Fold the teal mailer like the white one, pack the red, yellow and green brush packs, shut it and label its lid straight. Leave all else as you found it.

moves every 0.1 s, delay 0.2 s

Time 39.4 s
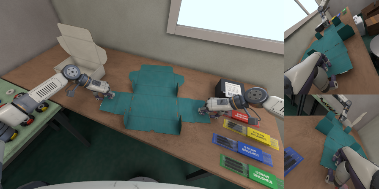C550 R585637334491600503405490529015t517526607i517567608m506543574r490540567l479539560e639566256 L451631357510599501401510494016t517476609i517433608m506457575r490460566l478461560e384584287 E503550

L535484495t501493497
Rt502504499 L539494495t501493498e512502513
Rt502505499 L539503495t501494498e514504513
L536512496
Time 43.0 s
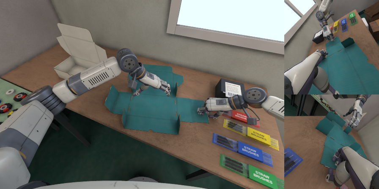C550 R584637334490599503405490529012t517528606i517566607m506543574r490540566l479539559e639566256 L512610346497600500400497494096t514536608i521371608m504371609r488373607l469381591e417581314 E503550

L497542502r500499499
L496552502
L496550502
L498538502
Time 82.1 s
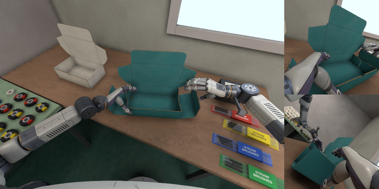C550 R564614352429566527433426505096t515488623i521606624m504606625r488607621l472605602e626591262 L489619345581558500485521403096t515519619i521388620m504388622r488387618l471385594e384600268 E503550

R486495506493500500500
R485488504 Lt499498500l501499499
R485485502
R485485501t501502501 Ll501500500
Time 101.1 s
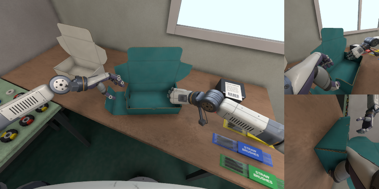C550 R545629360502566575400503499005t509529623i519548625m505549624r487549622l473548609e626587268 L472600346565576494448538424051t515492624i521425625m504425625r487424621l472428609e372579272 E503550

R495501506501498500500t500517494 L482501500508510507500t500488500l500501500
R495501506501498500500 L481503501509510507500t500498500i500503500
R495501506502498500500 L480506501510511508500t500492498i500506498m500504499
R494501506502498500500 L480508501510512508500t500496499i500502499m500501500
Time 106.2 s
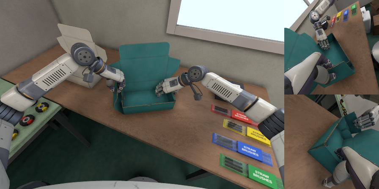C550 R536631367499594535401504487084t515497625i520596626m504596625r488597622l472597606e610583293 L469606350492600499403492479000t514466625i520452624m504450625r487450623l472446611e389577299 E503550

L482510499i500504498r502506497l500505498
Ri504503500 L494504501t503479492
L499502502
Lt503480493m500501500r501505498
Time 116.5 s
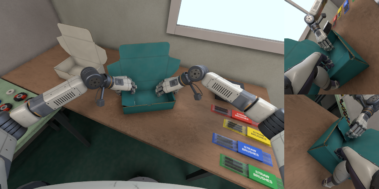C550 R537631367499594535401504487084t515497625i521596626m504596625r488597622l472597606e611583293 L481620360507593536402513486045t515491625i521432625m504430625r488434622l473432609e390587292 E503550

L499503500503501501500t501489499i500504499m500501500
L498506499508502504500t501483498i500507498m500503499
L497509498511502505500t501480498i500511498m500506499r500501500l500502500
L497511497512503505500t502481498i500511498m500507499r500504500l500505500
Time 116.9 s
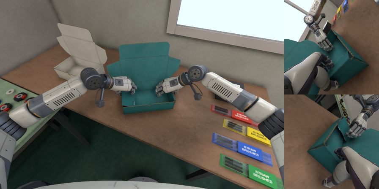C550 R537631367499594535401504487084t515497625i521596626m504596625r488597622l472597606e611583293 L480621359506592539402512487042t515489624i521433625m504432625r488436622l473434609e389587291 E503550

Ri503504499 L498512498513503505500t503481497i500511498m500506499r500506500l500506500
L498512499513502506500t504481497i500511498m500506499r500506500l500506500
L499512500513501506500t504481497i499510498m500505500r500505500l500504500
L499513500512500507500t505480496i499511497m500505500r500504500l500504500
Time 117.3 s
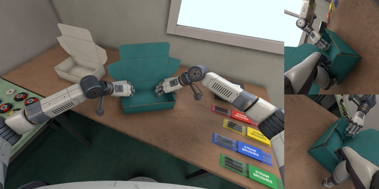C550 R537631367499594535401504487084t515497625i521596625m504596625r488597622l472597606e611583293 L479623359500583556400506492024t513480623i521442624m504440623r488441622l473439609e387589288 E503550

Ri503504500 L498514500512500507500t505479495i499512496m500505499r500504500l500504500
L497514502512500507500t507477495i500514496m500505499r500504500l500504500
L496513502510499506500t507477494i500514496m500504499r500504500l500503500
Lt508475493i499515495m500504499r500504500l500504500
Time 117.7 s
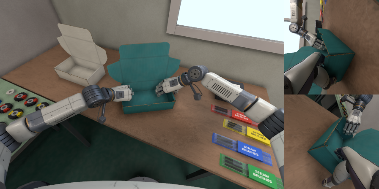C549 R537631367499594535401504488084t515497625i521596625m504596625r488597622l472597606e610583294 L477625359493570571400497493015t512476623i520445624m504446623r488446622l473445609e387592284 E503550

L497510504t508474492i498516494m500505499r500505500l500505500
Ri504504499 L497509504t509473491i498516494m501506499
L497508504t510472491i498517494m501506499
L497508504t511472490i498517493r501505498
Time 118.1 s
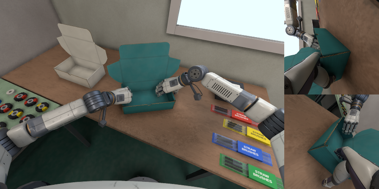C549 R537631367499594535401504488084t515497625i520596626m504596625r488597622l472597606e610583294 L476626358490565575401494492006t511471623i521450624m504451623r488452622l473450609e387595282 E503550

L496508504t512471489i499517492m500506497r501505497
hold
L495509504
hold
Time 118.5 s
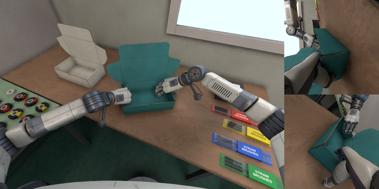C550 R537631367499594535401504488085t515497625i521597625m504596625r488597622l472597606e610583293 L476626358490565575400494492004t511471623i520451625m504452623r488453622l473451609e386594281 E503550

Ri505503500 L495510504499498500500
L495512505499496500500t513471489m500507496r501504498
Ri505502500 L495514505499494500500
L494516505499493499500t507472489m501505497
L494517505499494499500
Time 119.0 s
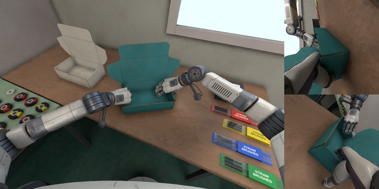C549 R537631367499594535401504488085t515497625i521597625m504596625r488597622l472597606e610583294 L476626358489565576401495490003t511470623i520451625m503452623r488453622l473451609e386595281 E503550

hold
hold
Ri505502500 L494520505t509474491i499514493m500505498r501505498
L494523505497499501500t508477492i500513494m500504498r501504498
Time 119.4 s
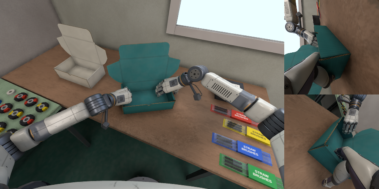C549 R537631368499593536401504488084t515497625i521597625m504596625r488597622l472597606e610583294 L476626359486564576401497484003t509470622i520452625m505451623r487452622l473451609e388598279 E503550

Ri505501500 L494527505t508479494i499511495m500503499
L493530505t509480495i500510496
L494529505t510481495
L493531505t510482496i499509496r501503499
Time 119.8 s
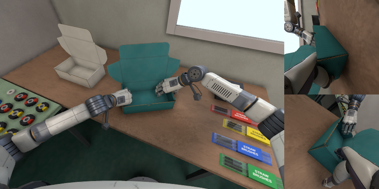C549 R536631368500593536401504488084t515497625i521597625m504596625r488597622l472597606e610583294 L476628359486563576401497484004t507471622i520452625m504451623r487452622l473451609e388599279 E503550

L493530505m500502499
Lt510482495
Lt510482496
hold
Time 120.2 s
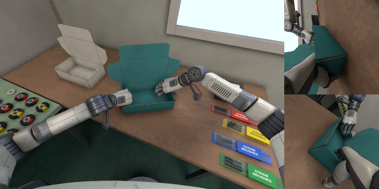C549 R536631368500593536401504488084t515497625i521597625m504596625r488597622l472597606e610583294 L476630359486566574401496484005t506472623i521452625m504452623r488452622l473451609e389599280 E503550

Lt510483496i499508497m500502500
hold
hold
R500508501 L493521505501500501500t510480494i499510495m500503498
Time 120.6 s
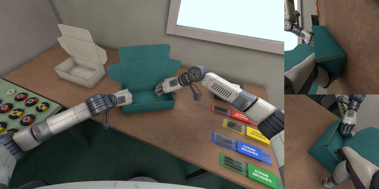C549 R536631368500593536401504488084t515497625i521597625m504596625r488597622l472597606e610583294 L476630359486566573401496484005t506472623i521452625m504451624r488452622l473451609e389599280 E503550

R499505501 L493516505501501501500t511475492i499512494m501504498r500504498
R499502502i505500501 L493511505502501500500t511474492i499513494
R499499502 L493506505502501500500
R499496501 L494501504502502499500
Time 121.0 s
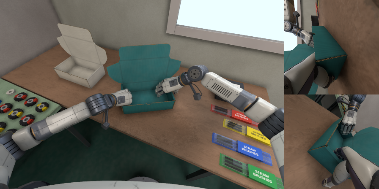C550 R536631367500594535401505488085t515497625i522597625m504596625r488597622l472597606e610583294 L476630358486567573401496485004t507471623i520452625m505452624r487452622l473451609e388598280 E503550

R499491501i502498500 L495497504
R500476501i497499500 L497497502501502499500
R501462500i495500499e505481505 Lt508478493i498512495
R501454500 Lt507483495i498509496m499503498
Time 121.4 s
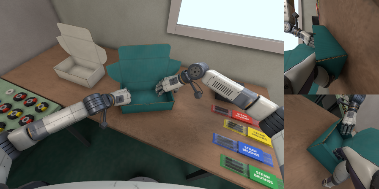C550 R537627366502594535401507487084t515497625i526596626m504596625r488597622l472597606e611581293 L475628358488566574401497487004t509471623i522452625m505451624r487452622l473451609e387597278 E503550

R500457500 L501500500
R499473500 Lt505479493i495510495
R500490500 Lt505481495i498507497m500502499
hold
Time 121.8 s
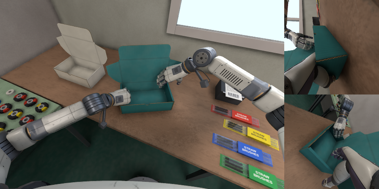C550 R537609367502594535401507487084t515497625i521597625m504596625r488597622l472597606e612574296 L475628358489565575401497488005t509472623i522453624m504452624r487452622l473451609e387596278 E503550

hold
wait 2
R500502500
R500502499
hold
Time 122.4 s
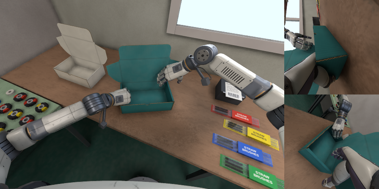C550 R537609366502594535401507487084t515497625i521597625m504596625r488597622l472597606e612573296 L475628358489565575401497488005t509472623i522453624m504452624r487452622l473451609e387596278 E503550

hold
Lt504481495
hold
R500500500
R500498500 L500501500
R500495500e500494500 Lt505478493i498508496m501503498e501496500
R500492500e500490500 Lt505475492i498510496m501504498e501493499
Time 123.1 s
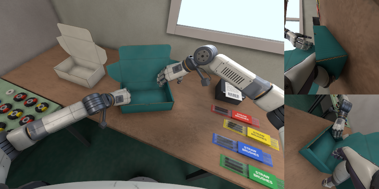C550 R537609366502594535401507487084t515497625i521597625m504596625r488597622l472597606e613573296 L475629358489565575401497488005t509472623i522453624m504452624r487452622l473451609e387596278 E503550

R500490500e500488500 Lt504478493i499508496m501503498e502493497
R500489500e500488500 Lt504481495i499507497m500502499e503493496
R500486500e500486500 L500501500t504482495e503491496
R500484500e500484500 Le503490496
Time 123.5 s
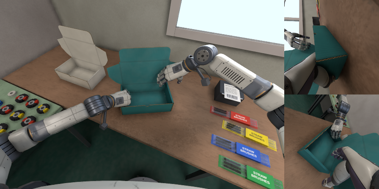C550 R537609366502594535401507487084t515497625i521597625m504596625r488597622l472597606e613574296 L475632358489565575401497488005t508471623i522452625m505451624r487452622l473451609e387598277 E503550

R500483500e500482500 Le504489496
R500481500e500481500 Lt503482495e504488495
R500480500e500480500 Le505487495
R500479500e500479500 Le505487495
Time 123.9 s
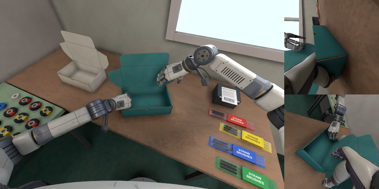C550 R537609366502594535401507487084t515497625i521597625m504596625r488597622l472597606e613574296 L475640358489566575401497488005t508471623i521452625m504451624r487452622l473451609e388601276 E503550

R500478500e500479500 Le505487495
R500478500e500479500 Le505487496
R500478500e500479500 Le506487496
R500478500e500479500 L500500500e506487496
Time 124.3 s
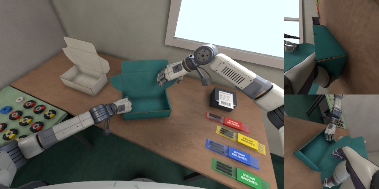C550 R537608366502594535401507487084t515497625i521597625m504596625r488597622l472597606e613574296 L475649358489565575401497488005t508471623i521452625m504451624r487452622l473451609e390604274 E503550

R500478500e500479500 Le506487496
R500479500e500479500 Le507487496
R500481500e500480499 Le507487496
R500483500e500480499 Le507487496
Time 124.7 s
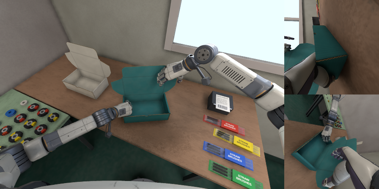C550 R537608366502594535401507487084t515497625i521597625m504596625r488597622l472597606e613574296 L475658358489565575401497488005t508471623i521452625m504451624r487452622l473451609e393607272 E503550

R500485500e500482499 L500500500e507488497
R500487500e500486499 Lt502482495e505490497
R500489500e500488500 L500499500e504492498
R500491500e500491500 Le503495498
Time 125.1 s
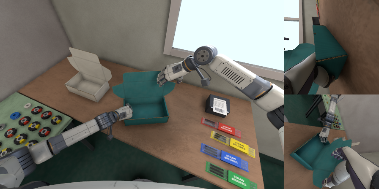C550 R537609366502594535401507487084t515497625i521597625m504596625r488597622l472597606e613574296 L475666358489565575401497488005t508471623i521452625m504451624r487452622l473451609e396610270 E503550

R500493500e500493500
R500496500 L500499500
hold
hold
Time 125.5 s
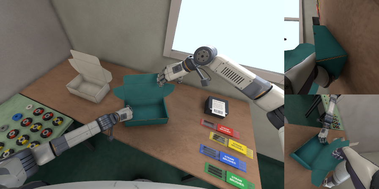C550 R537609366502594535401507487084t515497625i521597625m504596625r488597622l472597606e613573296 L475670358489566575401497488005t508471623i521452625m504451624r487452622l473451609e397611270 E503550

R500499500
hold
hold
E496501
E478509
